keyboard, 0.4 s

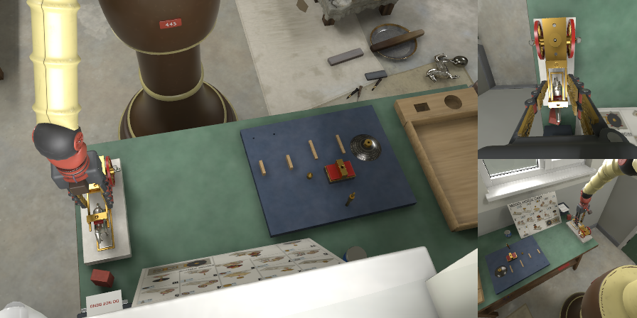R -297 1009 439, 1 100 0, 98 -1 22, 45. Camera 1126, 3 88 48, 100 -4 0

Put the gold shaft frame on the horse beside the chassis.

> f9 x13
